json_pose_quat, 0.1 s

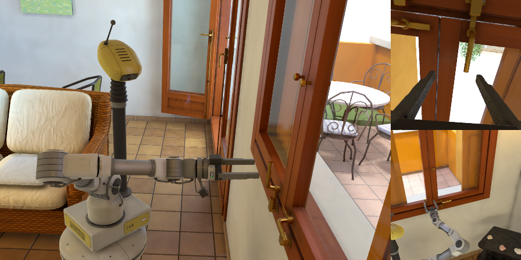R 512 222 1203, 71 70 6, -70 71 -3, 80. Camera 1052 -615 1719, -64 67 -38, 71 70 5
{"arm": {"position": [0.512, 0.222, 1.203], "rotation": [0.677, -0.268, 0.630, 0.268], "gripper": 0.080}}

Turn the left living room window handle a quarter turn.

{"arm": {"position": [0.507, 0.238, 1.187], "rotation": [0.673, -0.267, 0.632, 0.276]}}
